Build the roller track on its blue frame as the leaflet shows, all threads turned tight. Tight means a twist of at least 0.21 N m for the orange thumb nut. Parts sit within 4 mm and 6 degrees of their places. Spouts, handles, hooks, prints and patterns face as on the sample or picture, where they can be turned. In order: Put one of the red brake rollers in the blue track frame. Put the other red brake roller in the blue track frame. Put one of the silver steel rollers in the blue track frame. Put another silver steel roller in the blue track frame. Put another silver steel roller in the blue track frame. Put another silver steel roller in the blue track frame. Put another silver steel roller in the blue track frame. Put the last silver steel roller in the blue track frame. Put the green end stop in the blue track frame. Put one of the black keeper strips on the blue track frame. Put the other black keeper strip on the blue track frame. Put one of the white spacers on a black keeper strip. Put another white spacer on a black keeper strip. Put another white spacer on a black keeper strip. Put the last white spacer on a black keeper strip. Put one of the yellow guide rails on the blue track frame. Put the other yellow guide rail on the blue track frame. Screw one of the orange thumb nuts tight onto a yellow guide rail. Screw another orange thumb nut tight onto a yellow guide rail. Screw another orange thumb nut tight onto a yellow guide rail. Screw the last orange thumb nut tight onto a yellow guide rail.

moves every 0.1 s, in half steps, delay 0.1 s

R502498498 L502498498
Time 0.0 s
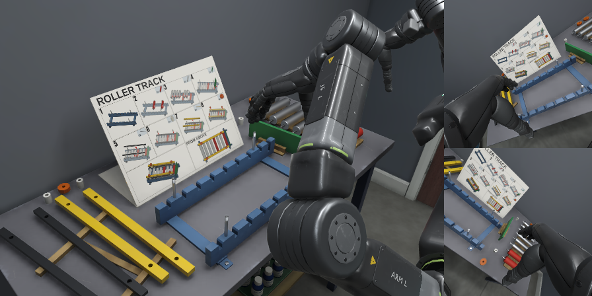C534 R593597470500600500421500561096t515488623i521606624m504606625r487607622l472604602e666592493 L534594411500600500579500439096t515512623i521394624m504394625r487393622l472396602e534590333

R504488496e486504505 L504488496e491504512
R508470494502500502500e467500510 L508470494502500502500e482504529
R508452492e465486508 L508450492e480498541
R506442494e476470501 L506442494e488484537
R502444496e488460495 L502444498e498472526
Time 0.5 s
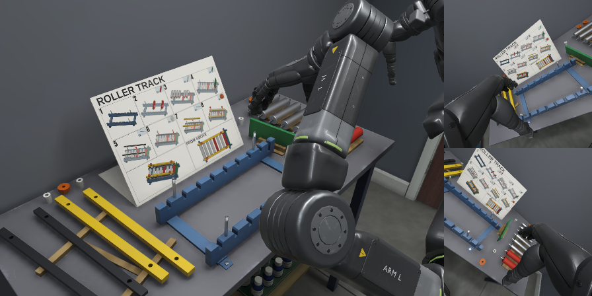C534 R594590470499600501421499561096t515488623i521606624m504606625r487607622l472604602e662591495 L535588411499600501579501439096t515512623i521394624m504394625r487393622l472396602e532590337

R498456502e496462496 L498456502e503466510
R494472504500500498500e500470498 L494472504e502472502
R492492506498500498500 L494494506498500498500
R494502504 L494504504
hold
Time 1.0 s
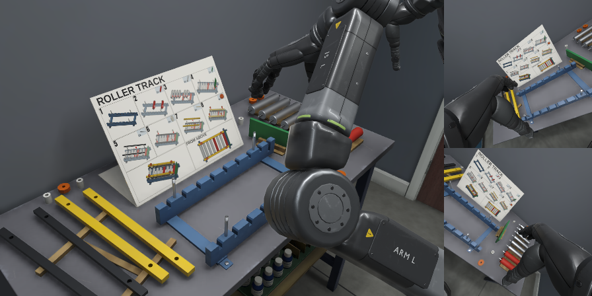C534 R594583470500600500421500561096t515488623i521606624m504606625r487607622l472604602e661583494 L535581411500600500579500439096t515512623i521394624m504394625r487393622l472396602e532583340

hold
hold
hold
B502503499
B509512495
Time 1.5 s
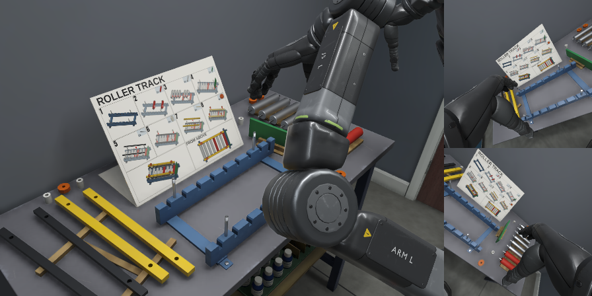C534 R593583470500600500421500561096t515488623i521606624m504606625r487607622l472604602e660584494 L534581411500600500579500439096t515512623i521394624m504394625r487393622l472396602e532584341

B519525490
B528536485
B534544483
B537547481
B537547481
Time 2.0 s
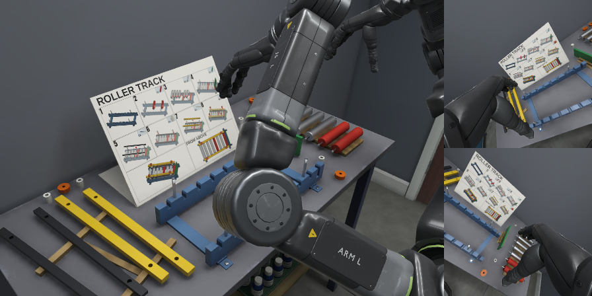C534 R578583468500600500424500565096t515488623i521606624m504606625r487607622l472604602e648584489 L516581411501600500576500435096t515512623i521394624m504394625r487393622l472396602e514584341

B535544482
B529537485
B521527489
B511515494
hold
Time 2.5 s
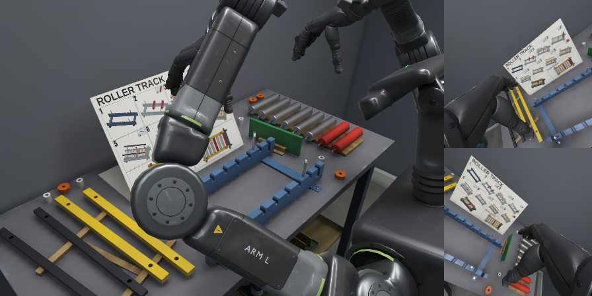C534 R559583466501600500428501569096t515488623i521606624m504606625r487607622l472604602e630584483 L494582413501600500573499431096t515512623i521394624m504394625r487393622l472396602e487584343

hold
hold
hold
hold
hold
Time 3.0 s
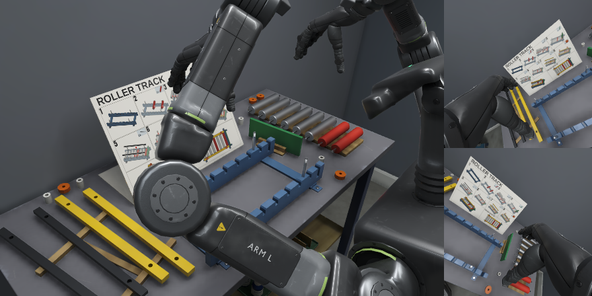C534 R560583466500600500428500569096t515488623i521606624m504606625r487607622l472604602e629584483 L495581414501600500573500431096t515512623i521394624m504394625r487393622l472396602e486584343

hold
hold
R510506505t500502501i500498501m500497500r500497500l500498501e518502501 L497502488500504500500e495502480
R517520513502500502500t500508501i500492501m500492500r500492500l500494503e540506504 L483508475502510500500e493504455
R533540526t500511501i500489501m500488500r500488500l500492504e576516506 L465516452504520502500e485514415
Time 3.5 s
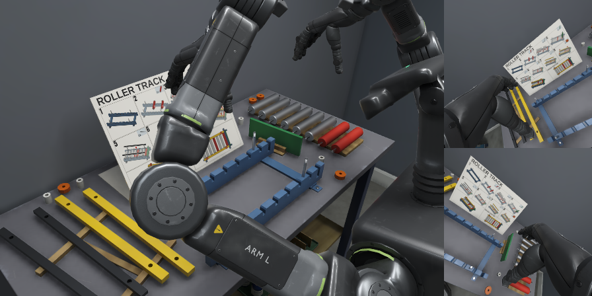C534 R560584467500600500428500569096t515489623i521604625m504605625r488605622l472603603e630584483 L495582413501600500571500430096t515512623i521394624m504394625r487393622l472396602e486584342

R546558537504500504500t500512500i500487500m500488500r500488500e598528508 L454522433506528502500e485526389
R557574545506500506500t500512500i500489500m500488500r500488500l501495502e607550512 L447528421508536502500e483546383
R563582550508500508500t500512500i500489500m500488500r500488500l501493503e605574514 L447530421508540502500
R565586554508500506500t500514500i500488500m500488500r500488500l500488503e598584510 L446530425508542504500
R565588558506500506500t500513500i500489500m500488500r500488500l500485502e600590500 L446530427508542504500
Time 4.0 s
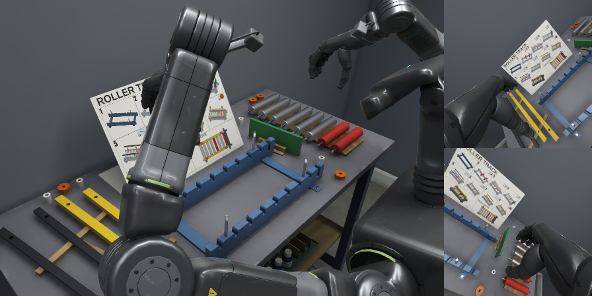C534 R574603479495600505428493569057t515511624i521583626m504583625r488583622l473590609e656597485 L481589395499600506547506412096t515512623i521394624m504394625r487393622l472396602e481595314

R565586556508500508500t500503500i500499500m500499500r500495500l500490500 L446528427508542502500
R565586554508500508500t501516498i500492499m500496499r500495500l500493499 L446528425508542502500
R565586552508500508500t500501500i500496500m500496500r500497500l500499500 L446528423508542502500
R565586554508500508500t500502500m500495500l500497500 L444530423508542504500
R565588554508500508500t500504500i500497500m500499500 L444532423508540504500
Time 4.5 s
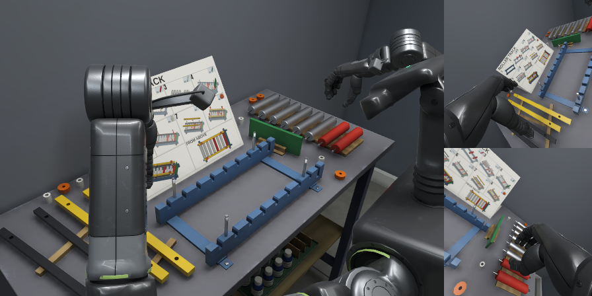C534 R587622491489599510428485568037t515522624i521574625m504575625r488575622l472578609e676615481 L469595379500599513517513402096t515512623i521394624m504394625r487393622l472396602e482607301

R565588554508500506500t501520496i500490498m500496499l500498500 L448530427508536504500
R563590552508502506500t500498500i500501500m500499500 L459524442504528502500
R561590552508502506500i500504500 L472514460502518502500
R557588547506500506500 L487506481
R550580541506500506500e544530434
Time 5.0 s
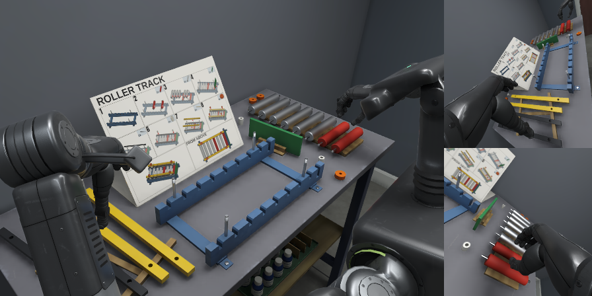C534 R602644504483597516430477567035t515523624i521573625m504573625r488574622l472576609e697630463 L459601366501598518494518402096t515512623i521394624m504394625r487393622l472396602e484615293

R534562528 L500500500500500500500
R519540517
R508520506
hold
hold
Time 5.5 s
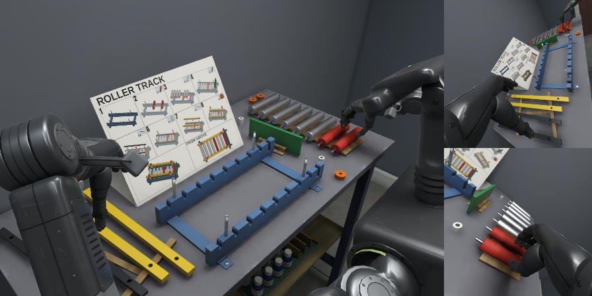C534 R608656509481597518430474567039t515520624i521574625m504573625r488574622l472576609e704634452 L459602365501598518493518402096t515512623i521394624m504394625r487393622l472396602e484615292

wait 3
L502496498
R500496500
hold
hold
L500498500
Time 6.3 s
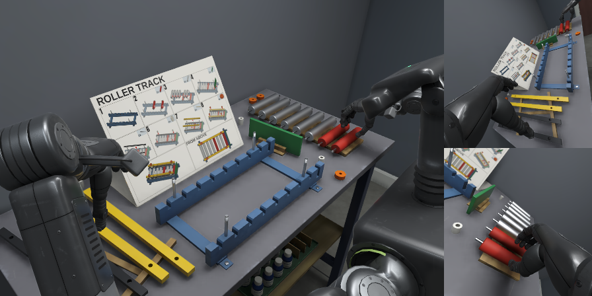C534 R608655509481597518430474567039t515520624i521574625m504573625r488574622l472576609e703634453 L459601365501598518493518402096t515512623i521394624m504394625r487393622l472396602e484615292

hold
R500500498
R500504498
R500512500500502500500
R498522500500504500500
R498530500500504500500
R498532498
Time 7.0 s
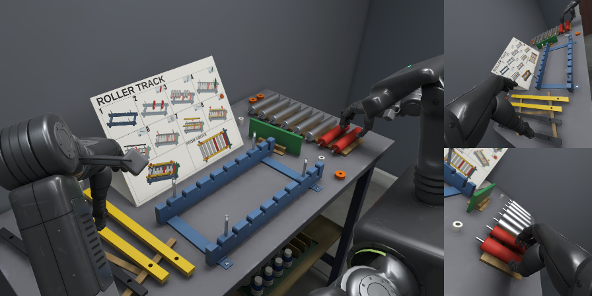C534 R608658509481597518431474568039t515520624i521574625m504573625r488574622l472576609e704634452 L459601365501598518493518402096t515512623i521394624m504394625r487393622l472396602e484615292

R500530498
R500522500
R502516500t500502500i500499500m500498500r500497500l500497500
R500506500t500505500i500496500m500495500r500495500l500495500
R500502498r500495500l500495500
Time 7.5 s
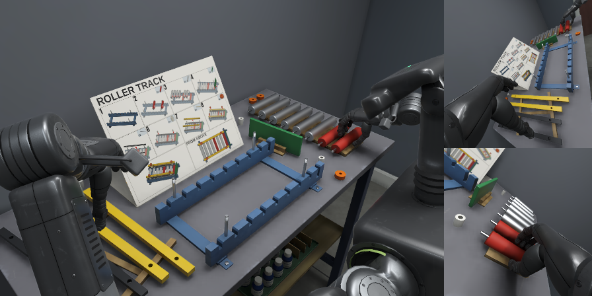C534 R607664509482597518432474568038t515520624i521574625m504573625r488574622l472575609e704633451 L459601365501598518493518402096t515512623i521394624m504394625r487393622l472396602e484615292

Rt500504500i500497500m500495500r500495500l500495500
R502500500t500498500i500497500m500501500r500499500l500495500
Ri500497500m500501500l500495500
Rt500499500i500501500m500499499r500499500l500497500
Rt500508499i500498500m500496499r500498499l501500500
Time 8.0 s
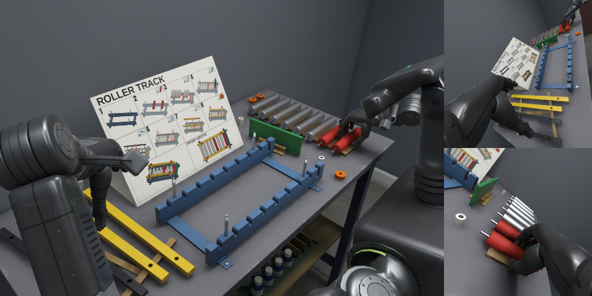C534 R607664509481597518432474568033t515523624i521569625m504571625r488570622l472567609e704633451 L459601365501598518493518402096t515512623i521394624m504394625r487393622l472396602e484615292

Rt501516497i500494499m500494499r500497499l500501500
Rt502522494i500490497m500493498r500496499
R500496500
R500488500i499489498m500492498l500499500
R498472500500498500500i499489498e494506508
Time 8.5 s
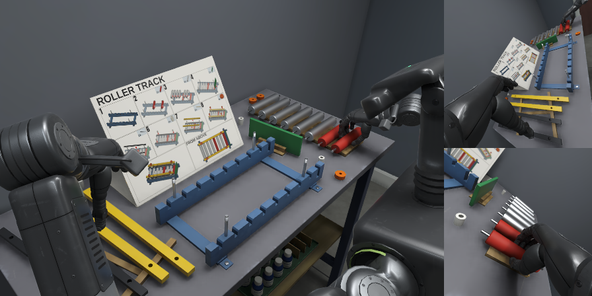C534 R607664509482597518432474568029t516526624i521569625m504569625r487569622l472567609e704633451 L459601365501598518493518402096t515512623i521394624m504394625r487393622l472396602e484615292

R494448496500494500500t500520495 Le504496500
R479428485500484498500
R460416468500474498500
R441420450500466496500
R427428442500464496500
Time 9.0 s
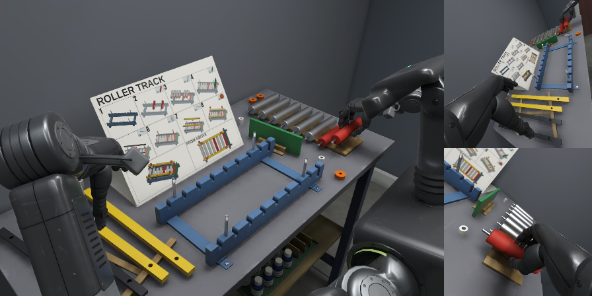C534 R604653506481597516425475562029t516525624i521569625m503569626r487568622l472566609e702632456 L459601365501598518493518402096t515512623i521394624m504394625r487393622l472396602e484614292

R420438437500462496500
R418446437500460498500
R422454437500460498500
R422458437500458498500t498520494i500489497
R422462437500458496500
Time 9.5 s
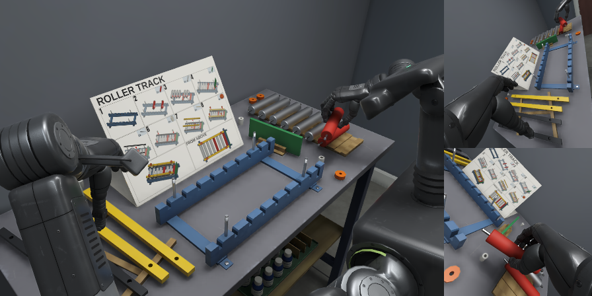C534 R583638490480597510408478532029t516525624i521569625m503569626r487568622l472566609e687624474 L459601365501598517493517402096t515512623i521394624m504394625r487393622l472396602e484614292

R421466439500458496500
R423468439498460496500e423458548 Le500500502
R425470440498460498500e419458541
R425470440500460498500e418456537 Le500500502
R423476439500460498500e410462533
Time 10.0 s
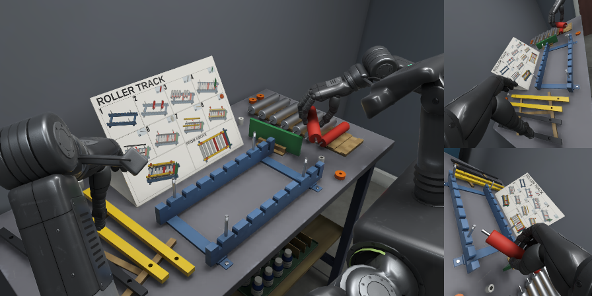C534 R566631477481598503402481502029t515525624i521569625m503569626r487568622l472566609e671616484 L459601365501598517493517402096t515512623i521394624m504394625r487393622l472396602e484614292

R421476439500460498500e402462528 Le500502500
R422482437500460496500e398470526
R420486435500460496500e391474522
R418492433500460498500e387476513 Le502498500
R418502433500460498500e387486507
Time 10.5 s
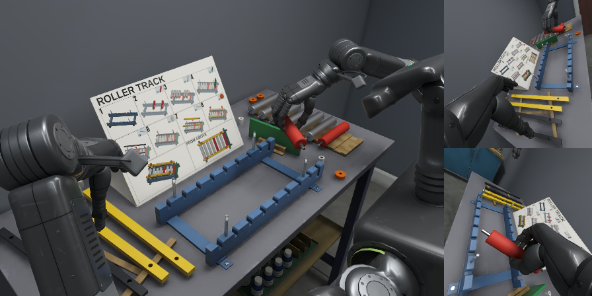C534 R546627462485599497406485469029t515525624i521569625m503569626r487568622l472566609e647608491 L459602365501598517493517402096t515512623i521394624m504394625r487393622l472396602e484615292

R418516433500460498500e388494501
R422538435500460498500
R429558444500462498500
R446578457498466498500
R465586474500474498500
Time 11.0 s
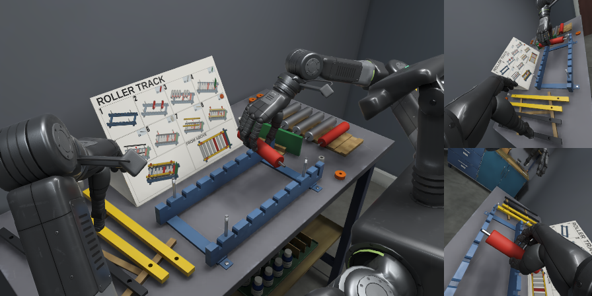C534 R527633446489599493421487440029t515525624i521569625m503569626r487568622l472566609e620608491 L459602365501598518494518402096t515512623i521394624m504394625r487393622l472396602e484615292

R483576487500482498500e470542500
R496552494500488500500e482526499
R500528496e494514500
hold
hold
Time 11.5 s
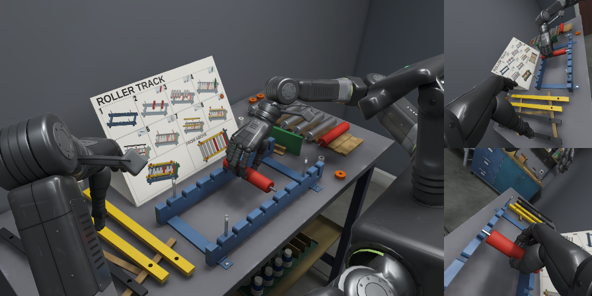C534 R521649442492599491431488428029t515525624i521569625m503569626r487568622l472566609e612616491 L459601365501598518493518402096t515512623i521394624m504394625r487393622l472396602e484615292

hold
hold
Rt498520494m501492497
hold
R506496500
R506496502
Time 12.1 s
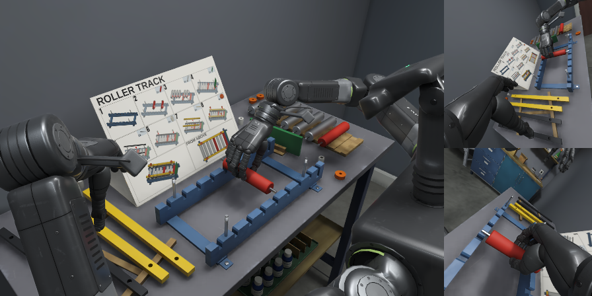C534 R521650442492599491431488429029t515525624i521568625m504569625r487568622l472566609e612616491 L459602365501598518493518402096t515512623i521394624m504394625r487393622l472396602e484615292

hold
hold
hold
R504502498
R504510496
R504522496500498500500
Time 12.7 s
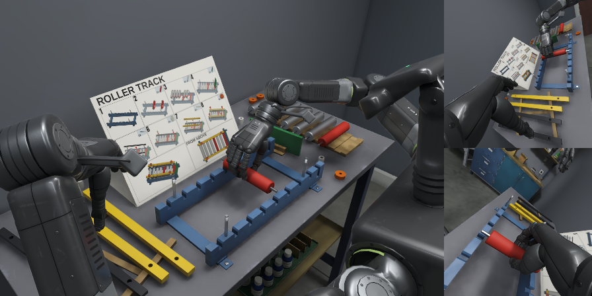C534 R522650443492599491431488429029t515525624i521568625m504569625r487568622l472566609e613617491 L459602365501598518493518402096t515512623i521394624m504394625r487393622l472396602e484615292

R502528496
R502528498
R504526498
R504520500
R504514500t499516496i500492498m500494498r500498500
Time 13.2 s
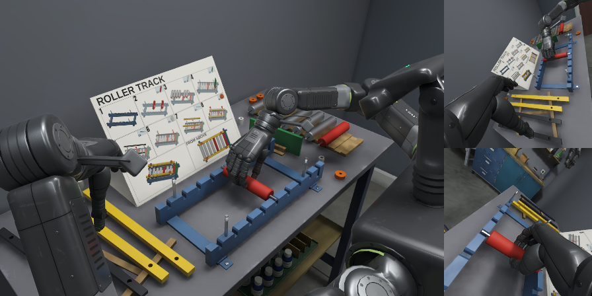C534 R522656442492599491432488428029t515525624i521568625m504569625r487568622l472566609e613620492 L459602365501598518493518402096t515512623i521394624m504394625r487393622l472396602e484615292

Rt500505499i500497499m500498499r500499500
Rt500499500i500501500m500501500r500501500l500501500
R502496500t500499500i500501500m500501500l500502500
Rt500499500i500502500m500502500r500502500l500503500
Rt500498500i500503500m500503500r500503500l500503500
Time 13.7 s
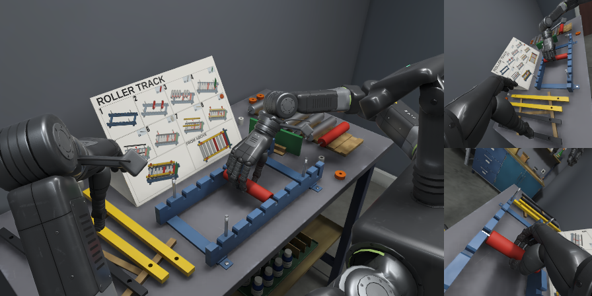C534 R522658442492599491432488428032t515523625i521570625m504570626r487569622l472566609e613621492 L459601365501598518493518402096t515512623i521394624m504394625r487393622l472396602e484615292

hold
Rt500498500i500501500r500502500l500502500
R502494500t500499500l500506500
R502486500
R508470502500504500500i500501500m500501500r500501500l500505500e506480500
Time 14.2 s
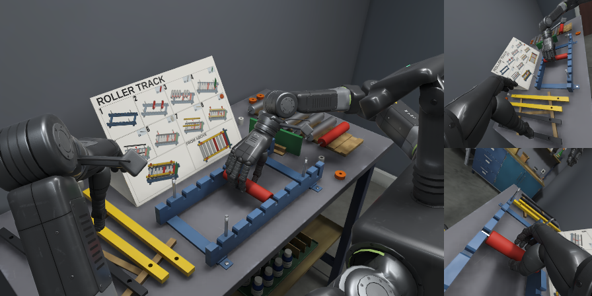C534 R522658442492599491432488428037t515521625i521572625m504573626r487573622l472573609e613621492 L459602365501598518493518402096t515512623i521394624m504394625r487393622l472396602e484615292

R515454511500508500500e518472503
R534448530500516502500e546468507 Le504496498
R559454556500528504500
R576464573500538504500
R582476577500542504500
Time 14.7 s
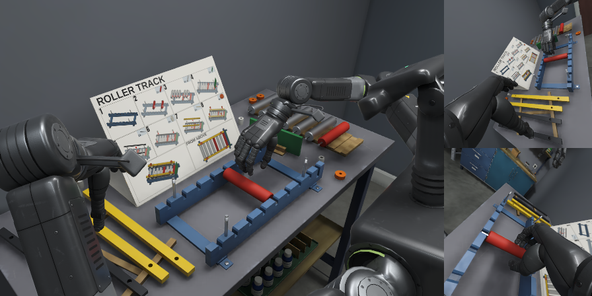C534 R529648449489599492423487438038t515521625i521573625m504574626r487573622l472576609e622616493 L458602365501598518494518402096t515512623i521394624m504394625r487393622l472396602e485614292

R578482575500542504500
R576488571500542504500
R572490568500542504500e605504484
R572492566500542504500e599504478
R570492566500542504500e592504473
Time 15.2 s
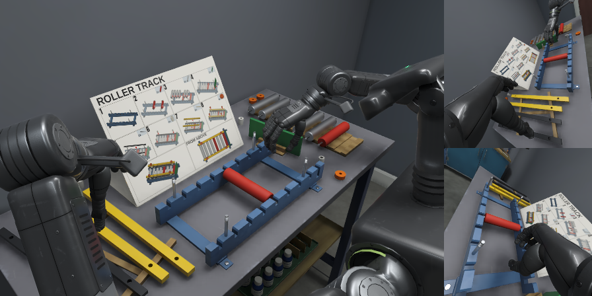C534 R547645467483599497406483469038t515521625i521573625m504574626r487573622l472576609e650616492 L459602365501598518494518402096t515512623i521394624m504394625r487393622l472396602e485614292

R568492564500542502500
R568496564500542502500
R566494562502542504500
R566496564502542504500
R566496564500542504500
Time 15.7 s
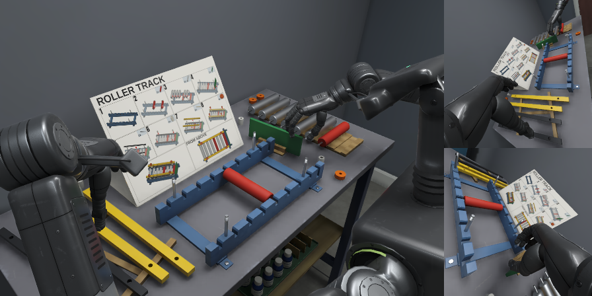C534 R563644482480598503402480503038t515521625i521573625m504574626r487573622l472576609e670619485 L459602365501598518493518402096t515512623i521394624m504394625r487393622l472396602e485614292

R568498564500542502500
R568500564500542504500
R570502566500542504500
R570504568500542504500
R574508570502542502500
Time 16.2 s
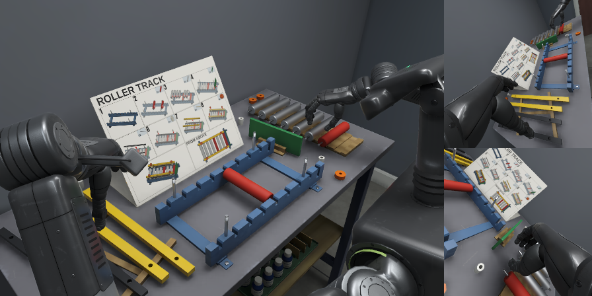C534 R579644499479597510410477537038t515521625i521573625m504574626r487573622l472576609e685624475 L459601365501598518493518402096t515512623i521394624m504394625r487393622l472396602e485614292

R576516573502542502500
R576526573500540504500
R568538566500536504500e534518466
R551544549500526502500
R528540528502516500500
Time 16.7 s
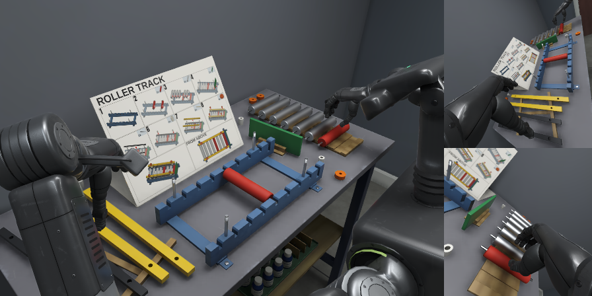C534 R596651516481597516427475564038t515521625i521573625m504574626r487573622l472576609e695627466 L459601365501598518493518402096t515512623i521394624m504394625r487393622l472396602e485614292

R513526511
hold
R502502498
hold
hold
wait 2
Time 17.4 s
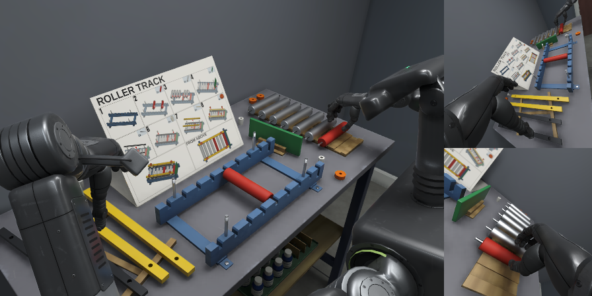C534 R599655518482597518430474567038t515521625i521573625m504574626r487573622l472576609e697629463 L459601365501598518493518402096t515512623i521394624m504394625r487393622l472396602e484614292

R498498498
hold
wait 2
R500504500
R500512500500502502500
R500522498500504502500
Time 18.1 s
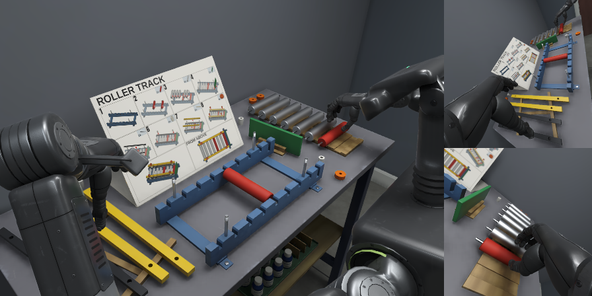C534 R599656518482597518430474567038t515521625i521573625m504574626r487573622l472576609e697628463 L459601365501598517493518402096t515512623i521394624m504394625r487393622l472396602e484614292

R500528498500506500500
R500532498
R500530498500502500500
R502522498
R502514500t500504500i500498500m500497500r500496500l500497500
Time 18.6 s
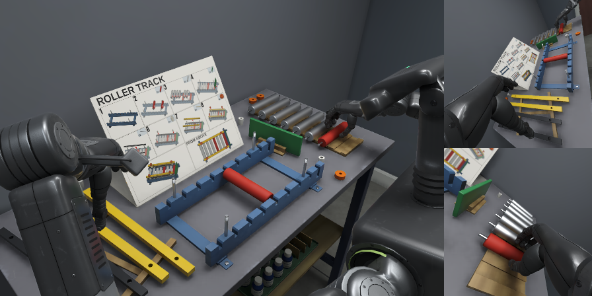C534 R598662518482597518432474569038t515521625i521573625m504574626r487573622l472576609e697628463 L459601365501598518493518402096t515512623i521394624m504394625r487393622l472396602e484614292

R500506500t500506500i500495500m500494500r500494500l500495500
R498502498t500506500r500494500
R500500498t500501500i500495500m500497500r500499500l501495500
R502500500t501505499i500499500m500498499r501498499l501495500
Rt502513497i500495499m500496499r501497499
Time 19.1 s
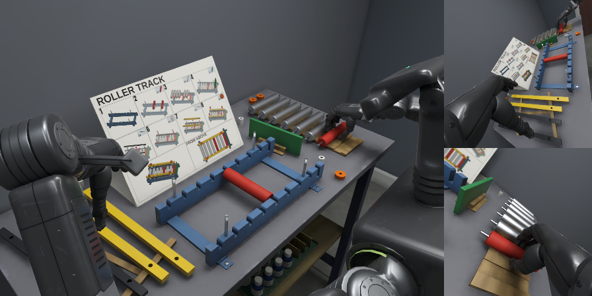C534 R598664518482597519432474569031t514524625i521569625m504570626r487569622l472571609e697628463 L459601365501598518493518402096t515512623i521394624m504394625r487393622l472396602e484614292

Rt502521494i500491498m500494498
Rt502522493i500490497m501493497
Rt502522493i499489497m501492497r500496499l500499500
Rt502521494
R502496500m500492498
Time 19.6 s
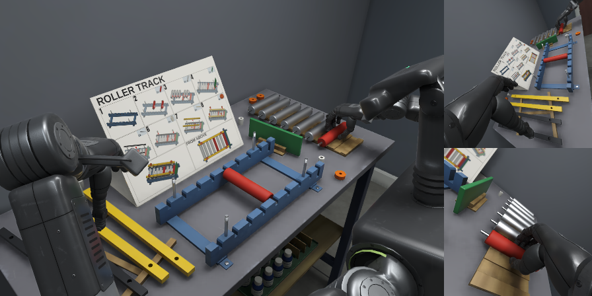C534 R598664518482597518432474569029t515526624i521569625m504570625r488569622l473566609e697628463 L459601365501598518493518402096t515512623i521394624m504394625r487393622l472396602e484614292

R502488500
R500470498500496500500
R498444498500488500500
R494426494500478498500
R489416489500468496500t500522494
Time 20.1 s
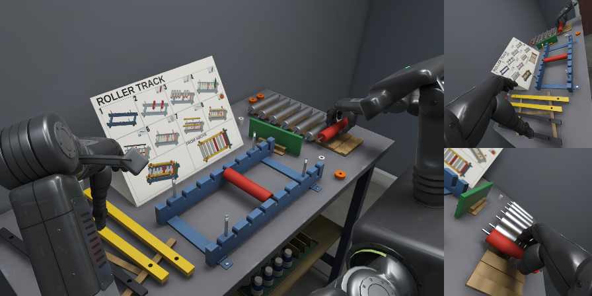C534 R598658518481597517429474566029t517526624i520569625m504569626r487568622l473566609e697628463 L459601365501598517493518402096t515512623i521394624m504394625r487393622l472396602e484614292

R479418479500460496500
R472428472500458496500
R466444464500458496500
R458454459500458496500t499522493
R455466455500458496500
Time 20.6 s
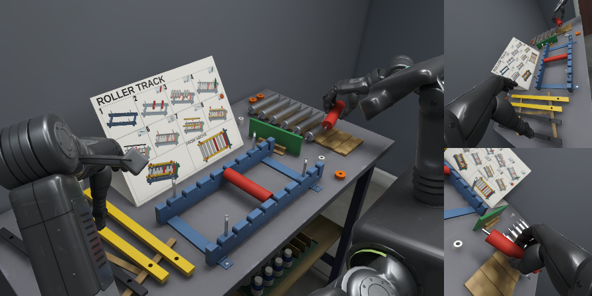C534 R591641511480597510409478536028t516526624i520569625m504569626r487568622l473566609e691626470 L459601365501598517493518402096t515512623i521394624m504394625r487393622l472396602e484614292

R453478455500458498500
R455486453500458498500
R453492453500458496500
R453496453500458496500e460482532
R453502455500460496500e458482532
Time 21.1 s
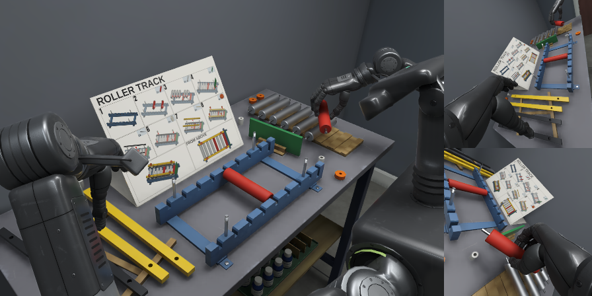C534 R580638501481598504402481506028t516526624i520569625m504569626r487568622l473566609e683623477 L459601365501598517493517402096t515512623i521394624m504394625r487393622l472396602e484614292

R455504453498458496500t498521493i500489497e456482529
R455506453498458496500e452484531
R453506455500458496500
R453508453500460496500
R451510451500460496500
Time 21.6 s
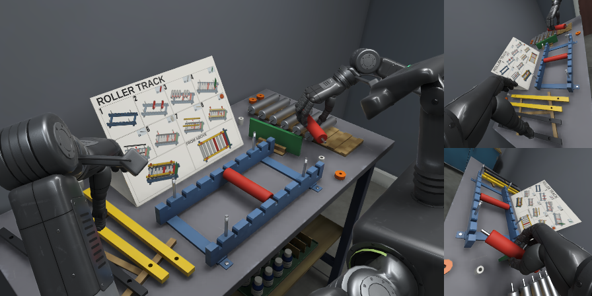C534 R569640490484599498406484471029t515525624i521569625m504569626r487568622l473566609e672619484 L459602366501598517493517402096t515512623i521394624m504394625r487393622l472396602e485614292

R451510451500460498500
R449514449500458498500
R447514447500458498500e422488523
R445518445500460496500
R447522447500464496500
